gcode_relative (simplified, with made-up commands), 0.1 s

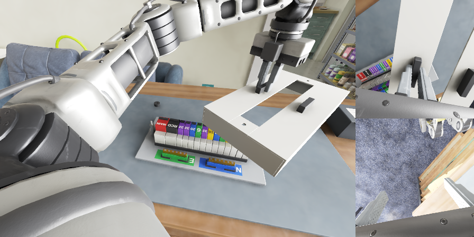R 298 -358 300, 0 0 -100, 0 100 0, 110. L 527 197 206, 0 0 -100, -7 -100 0, 13. Base. Head 49 40. Camera 96 64 412, 51 58 -64, 75 -66 0

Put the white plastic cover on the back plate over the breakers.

T2 G91 G1 X-8.8 Y8.8 Z-0.1 A0.1 B0.0 C-4.0 S0.2
